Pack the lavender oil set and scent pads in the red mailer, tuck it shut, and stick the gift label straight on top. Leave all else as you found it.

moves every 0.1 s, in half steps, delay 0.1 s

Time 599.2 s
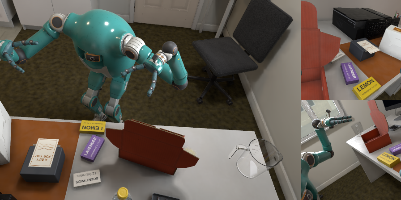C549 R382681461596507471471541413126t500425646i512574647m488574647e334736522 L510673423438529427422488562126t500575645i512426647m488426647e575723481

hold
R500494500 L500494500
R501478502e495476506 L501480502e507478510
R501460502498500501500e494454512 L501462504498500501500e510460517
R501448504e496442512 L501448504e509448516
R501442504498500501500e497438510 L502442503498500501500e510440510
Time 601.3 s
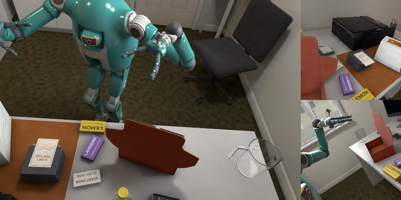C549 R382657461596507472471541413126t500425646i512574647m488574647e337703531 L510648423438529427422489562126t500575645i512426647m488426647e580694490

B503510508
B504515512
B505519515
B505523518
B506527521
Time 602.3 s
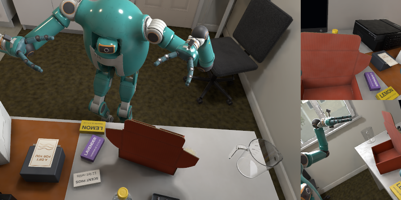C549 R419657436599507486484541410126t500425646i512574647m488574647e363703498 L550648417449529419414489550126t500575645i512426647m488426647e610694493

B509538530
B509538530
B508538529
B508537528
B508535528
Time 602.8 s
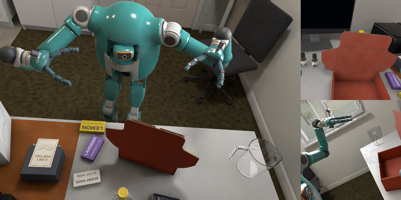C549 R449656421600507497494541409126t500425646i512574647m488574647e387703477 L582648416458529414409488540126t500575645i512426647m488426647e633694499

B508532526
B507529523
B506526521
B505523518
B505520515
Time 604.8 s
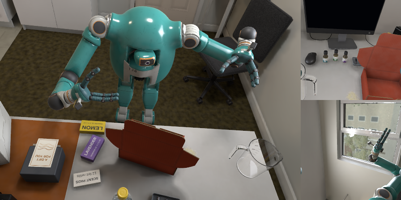C549 R478663405583445501555583507126t500425646i512574647m488574647e422725472 L614648419468529410405488529126t500575645i512426647m488426647e655694507

R470530472582474457500
R469532470582474457500
R468536469581474455500
R467538467581474455500
R471538466581478455500
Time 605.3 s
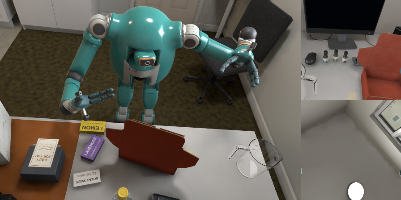C549 R469671396559427467569525568126t500425646i512574647m488574647e424734486 L614648419468529410405489530126t500575645i512426647m488426647e655694507

R474536467583484458500
R479526466587492463500
R483514468590498468500
R489512471592500467500
R492518471591498463500
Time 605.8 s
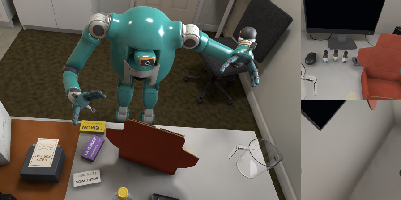C549 R464678387541456420558445560126t500425646i512574647m488574647e412731496 L614648420468529410405489530126t500575645i512426647m488426647e655694507

R497532475588496458500e457458477
R499546478584494453500e474466470
R502558482582496450500e486474466
R504564485581498448500
R505568489582500450500
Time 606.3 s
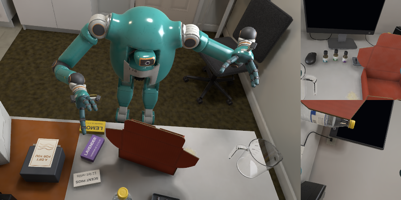C549 R464692381538509408520402498126t500425646i512574647m488574647e406722489 L614648419468529410405488529126t500575645i512426647m488426647e655694507

R504572492585504450500
R502570496584508453500
R500568497585510454500
R497564495586512459500
R494560492588514465500
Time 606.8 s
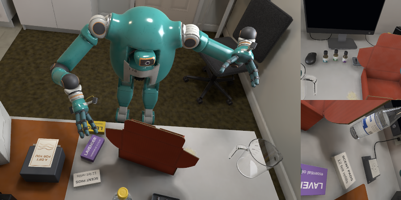C549 R465712380547557433478434428126t500425646i512574647m488574647e408717476 L614648419468529410405489529126t500575645i512426647m488426647e655694507

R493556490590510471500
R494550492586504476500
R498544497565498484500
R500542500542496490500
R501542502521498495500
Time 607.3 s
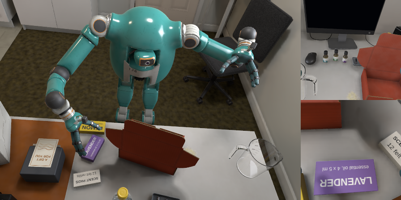C549 R464726380558578478468497405126t500425646i512574647m488574647e415708460 L614648419468529410405489529126t500575645i512426647m488426647e655694507

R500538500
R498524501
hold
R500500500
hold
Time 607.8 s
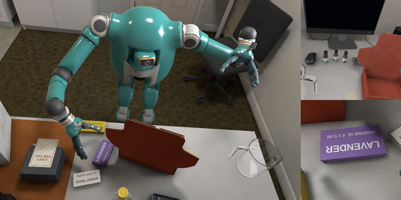C549 R464731380559578480468500405126t500425646i512574647m488574647e416709460 L614648419468529410405489529126t500575645i512426647m488426647e655694507

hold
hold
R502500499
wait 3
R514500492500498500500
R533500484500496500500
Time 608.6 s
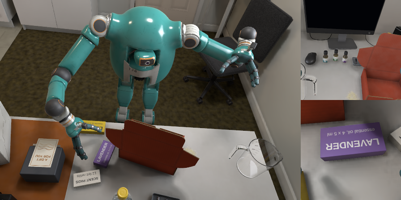C549 R464731380559578480468500405126t500425646i512574647m488574647e416709459 L614648419468529410405489529126t500575645i512426647m488426647e655694507

R550502477501494502500
R556502475501494502500
R552500480
R535500487500496500500
R517500493
